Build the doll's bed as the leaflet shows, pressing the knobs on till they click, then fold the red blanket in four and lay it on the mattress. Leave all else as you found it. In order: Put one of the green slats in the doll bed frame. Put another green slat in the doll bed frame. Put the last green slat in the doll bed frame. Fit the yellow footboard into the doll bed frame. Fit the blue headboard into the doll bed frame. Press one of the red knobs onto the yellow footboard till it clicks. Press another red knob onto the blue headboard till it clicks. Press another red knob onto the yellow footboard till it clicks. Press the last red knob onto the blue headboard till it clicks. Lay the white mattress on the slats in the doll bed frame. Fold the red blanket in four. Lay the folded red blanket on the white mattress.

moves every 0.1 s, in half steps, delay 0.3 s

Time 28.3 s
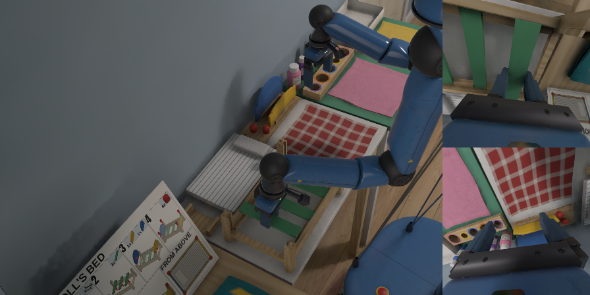C546 R555785594500600500431500428094e626750568 L505806469493600505444500417035e587763473

hold
L500516500
L500532500
L500534500
L500528500
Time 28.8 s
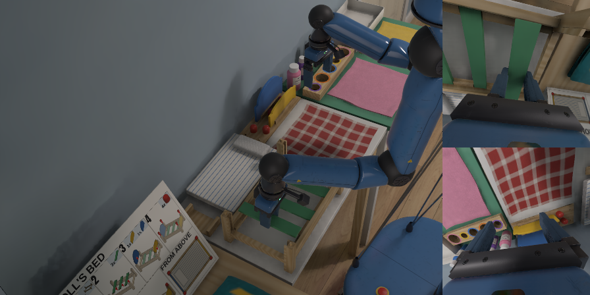C546 R554785594500600500431500428094e626750568 L505806469493600504444500417035e587763473

L502524499
L502522499
L500514500
hold
hold
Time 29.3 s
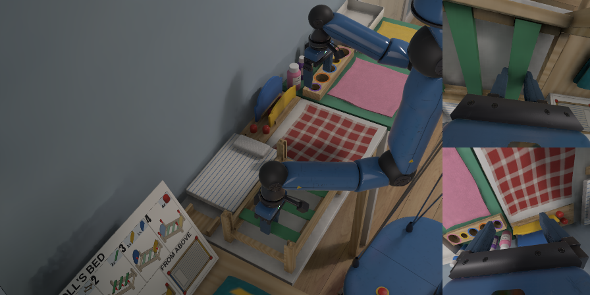C546 R554785594500600500431500428094e626750568 L505815469493600504444500417035e588763473

L502500499500500500521
hold
L500500500
hold
hold
hold
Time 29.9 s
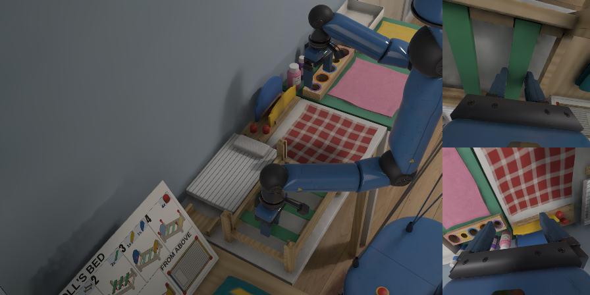C546 R554785594500600500431500428094e626750568 L505817469493600505444500417046e588763473

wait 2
R509498505506496508500 L508482512503502501476
R518496509515492517500 L518464529503506503500
R527504516521490526500 L536456558506512504500
R533514520526488532500 L552456584509518505500
R538522520527486534500 L559458598510520507500
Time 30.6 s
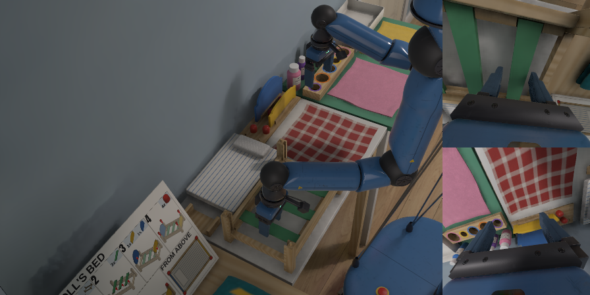C546 R555785595496600503432500426094e628751567 L505814471493600506443501418056e589763474

R535524519526486532500 L556458606511520506500
R527520516523490527500 L554462612511522506500
R518516511518492520500 L550466613511522506500
R510508507510496511500 L545470616511522506500
L542474619513522505500
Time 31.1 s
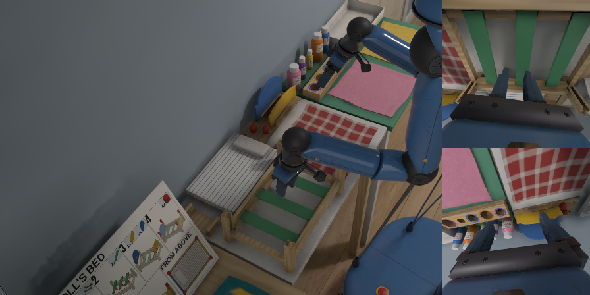C546 R565789600466591523442499419094e652761559 L519802497489598515430503429032e601763473

R500502500 L539478623513522505500
L534480625511522506500
L527486626511522506500
L524490628513522505500
L520496629513520505500
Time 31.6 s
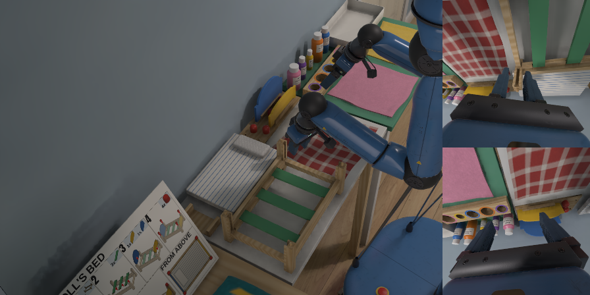C546 R566791602459587528444500417094e661763555 L531795529487596527416504445032e602763470

L514502630511520506500
L507508629511522506500
L501512630511522506500
L495518628511522506500
L489522620511520506500
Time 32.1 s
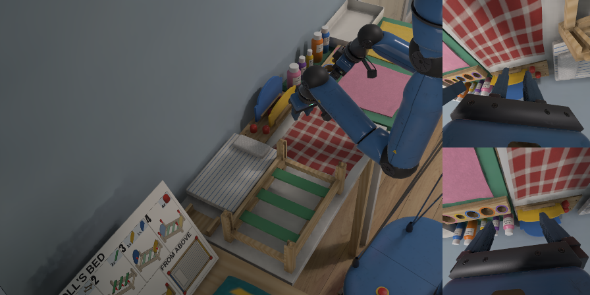C546 R566791601459587528444500417094e661763555 L536794565488592538407503464032e591763480

L487522596510516507500
L488518569509512505500
L493510536505508502500
L496502511
hold
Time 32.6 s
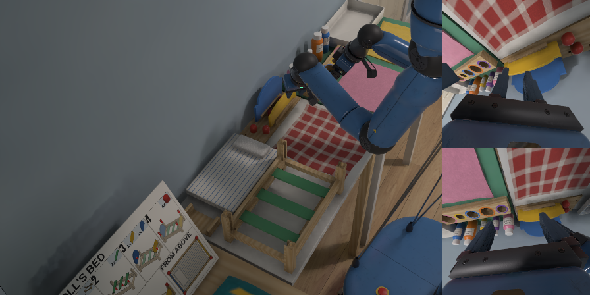C546 R566791602459587528444500417094e661763555 L534799595491587548402501481032e581759498

hold
hold
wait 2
L496502502500514500500
L491506504500530500500
L487508506500542500500
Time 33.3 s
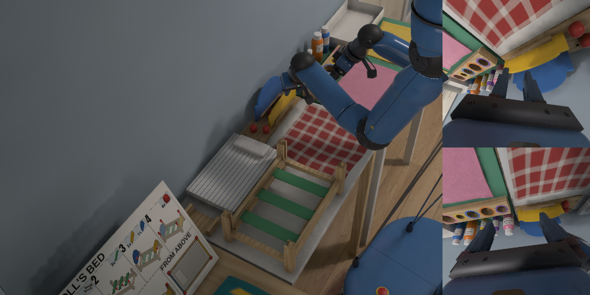C546 R566791602459587528444500417094e661763555 L534800598492587549401500484032e579758501

L486508509500550500500
L486510509500554500500
L485510507500554500500
L485510505500552500500
L485512505500548500500
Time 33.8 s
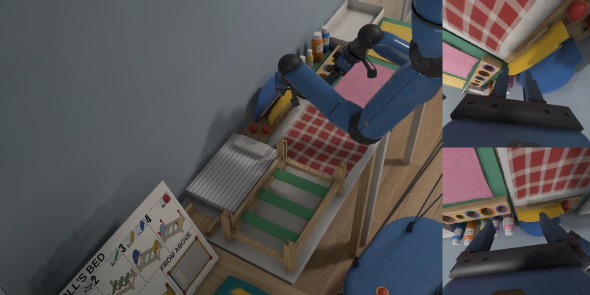C546 R566791601459587528444500417094e661763555 L531802600507587549401500514032e573755505

L483528506501530502500
L485544505
L493552503
L498548501498500501468
L500528500
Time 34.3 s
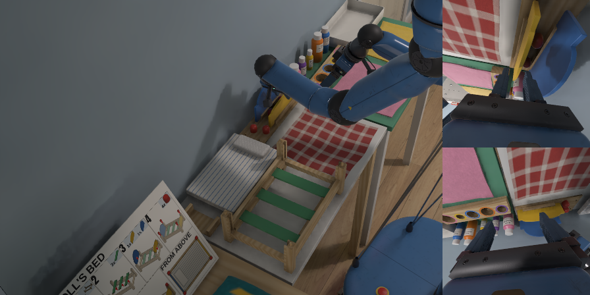C546 R566791602459587528444500417094e661763555 L527807601528586542416500555032e561746516

L500510500
hold
hold
hold
hold
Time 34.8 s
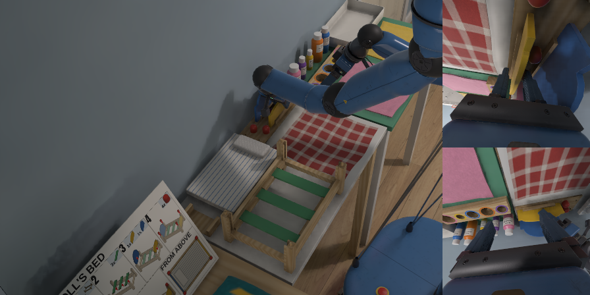C546 R566791602459587528444500417094e661763555 L526817602528587541417500555032e558743519

hold
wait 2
L499476498
L500450496
L498430481
L493420461502498499500
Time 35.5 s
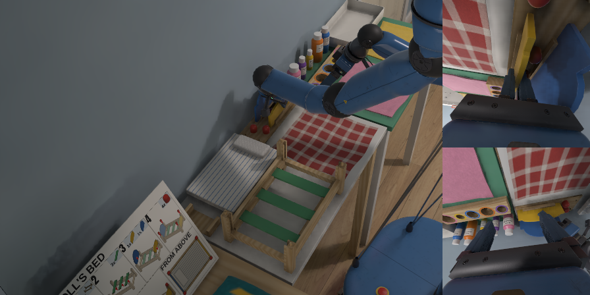C546 R566791602459587528444500417094e661763555 L526816602528587541417500555012e558743519

L487420433502490499500
L482430409501482497500
L477444394501472497500
L477454387500462500500
L475464384500458500500
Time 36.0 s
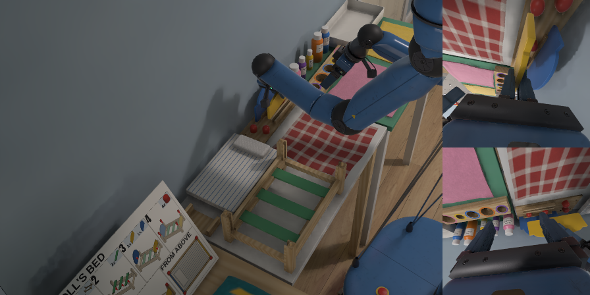C546 R566791602459587528444500417094e661763555 L523796591525587544414499550012e563750509

L474470382502458499500
L473474380502458499500
L472480378500456500500
L472484378500456500500
L470486377502456499500
